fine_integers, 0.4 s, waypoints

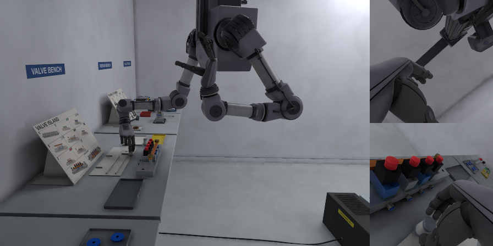R 416 -259 55, 0 0 -100, -11 99 0, 34, tips 15 22 124, 23 71 125, 5 72 125, -11 40 66, -27 38 59. L 244 277 573, 76 -17 62, 61 -13 -78, 96, tips 15 12 123, 26 -105 124, 5 -106 125, -16 -106 122, -40 -102 103. Base. Camera 508 1155 545, -27 -93 -24, -96 27 1
41628,-25914,5520,1713,-31320,11,3424,1472,2220,12442,2266,7127,12537,500,7160,12539,-1129,3994,6593,-2709,3782,5941,24416,27740,57320,-6360,8015,-16539,9600,1502,1201,12308,2592,-10548,12442,500,-10625,12528,-1612,-10634,12168,-3973,-10205,10317,0,0,0

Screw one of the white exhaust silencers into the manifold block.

41629,-25940,5555,1706,-31421,-27,2350,1472,2820,12442,2266,6677,12537,500,6710,12539,-1149,3991,6603,-2721,3804,5963,24418,27735,57319,-6415,8089,-16510,9600,1500,1194,12310,2592,-10540,12445,500,-10616,12531,-1611,-10633,12168,-3972,-10200,10319,-7,19,1
